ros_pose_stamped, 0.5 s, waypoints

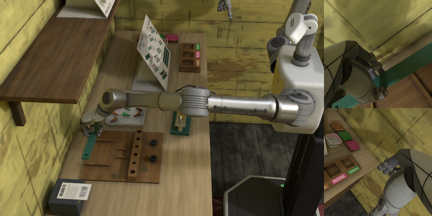R 347 -610 332, 0 0 -100, 42 -91 0, 104, tips 9 -10 133, 25 112 135, 7 113 135, -11 113 131. L 893 208 113, 0 0 -100, -100 -5 0, 24, tips 15 -30 134, 27 -70 136, 6 -70 135, -10 -45 62. Base. Camera 447 1370 1189, 10 -78 -61, -99 -12 0
right_pose: {position: {x: 0.3469, y: -0.6096, z: 0.3319}, orientation: {x: -0.976, y: -0.216, z: -0.001, w: 0.000}}
right_gripper: {position: 0.1037}
right_thumb: {thumb_x: 0.0088, thumb_y: -0.0099, thumb_z: 0.1331}
right_index: {index_x: 0.0249, index_y: 0.1122, index_z: 0.1349}
right_middle: {middle_x: 0.0065, middle_y: 0.1127, middle_z: 0.1353}
right_ring: {ring_x: -0.0114, ring_y: 0.1131, ring_z: 0.1313}
left_pose: {position: {x: 0.8935, y: 0.2084, z: 0.1128}, orientation: {x: -0.725, y: 0.689, z: -0.001, w: 0.001}}
left_gripper: {position: 0.0240}
left_thumb: {thumb_x: 0.0151, thumb_y: -0.0297, thumb_z: 0.1340}
left_index: {index_x: 0.0268, index_y: -0.0696, index_z: 0.1357}
left_middle: {middle_x: 0.0063, middle_y: -0.0703, middle_z: 0.1349}
left_ring: {ring_x: -0.0105, ring_y: -0.0446, ring_z: 0.0617}
base: {forward: 0.0000, left: 0.0000, turn_left: 0.000}

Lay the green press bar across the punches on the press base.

right_pose: {position: {x: 0.3468, y: -0.6095, z: 0.3317}, orientation: {x: -0.976, y: -0.216, z: -0.001, w: 0.000}}
left_pose: {position: {x: 0.8052, y: 0.1357, z: 0.1462}, orientation: {x: -0.720, y: 0.694, z: 0.002, w: 0.000}}
left_gripper: {position: 0.0094}
left_thumb: {thumb_x: 0.0181, thumb_y: -0.0604, thumb_z: 0.1224}
left_index: {index_x: 0.0232, index_y: -0.0523, index_z: 0.1296}
left_middle: {middle_x: 0.0061, middle_y: -0.0561, middle_z: 0.1290}
left_ring: {ring_x: -0.0110, ring_y: -0.0461, ring_z: 0.0603}
base: {forward: 0.0001, left: -0.0002, turn_left: 0.000}
